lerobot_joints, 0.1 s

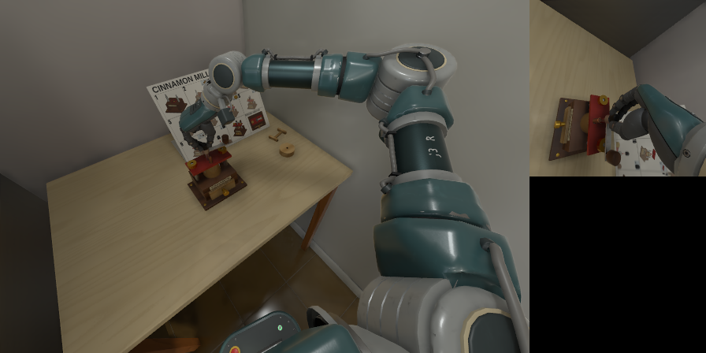R joints 105 41 -103 94 111 -49 -31, 581 -40 186, 15 -4 -99, 25 97 -1, 8, tips 14 33 125, 24 56 125, 6 55 126, -10 43 56, -22 41 51. Torso joints 678. Base. Camera 125 -34 554, 58 -25 -77, -40 -92 0
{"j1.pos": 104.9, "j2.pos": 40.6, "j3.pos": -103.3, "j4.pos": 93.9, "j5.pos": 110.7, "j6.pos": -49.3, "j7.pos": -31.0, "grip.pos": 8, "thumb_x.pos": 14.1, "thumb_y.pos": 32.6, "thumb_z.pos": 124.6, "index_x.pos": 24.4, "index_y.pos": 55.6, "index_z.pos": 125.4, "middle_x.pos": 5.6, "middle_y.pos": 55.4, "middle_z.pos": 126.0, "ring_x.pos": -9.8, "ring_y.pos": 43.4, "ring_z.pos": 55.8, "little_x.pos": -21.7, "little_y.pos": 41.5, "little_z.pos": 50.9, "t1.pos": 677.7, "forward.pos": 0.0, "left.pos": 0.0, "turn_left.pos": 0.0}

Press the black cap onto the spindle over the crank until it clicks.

{"j1.pos": 105.4, "j2.pos": 40.7, "j3.pos": -102.9, "j4.pos": 94.0, "j5.pos": 110.8, "j6.pos": -49.8, "j7.pos": -30.8, "grip.pos": 0, "thumb_x.pos": 14.9, "thumb_y.pos": 47.6, "thumb_z.pos": 119.8, "index_x.pos": 21.6, "index_y.pos": 45.9, "index_z.pos": 121.5, "middle_x.pos": 5.5, "middle_y.pos": 46.4, "middle_z.pos": 121.7, "ring_x.pos": -9.9, "ring_y.pos": 43.5, "ring_z.pos": 55.5, "little_x.pos": -21.0, "little_y.pos": 40.7, "little_z.pos": 51.8, "t1.pos": 677.9, "forward.pos": 0.0, "left.pos": 0.1, "turn_left.pos": 0.0}
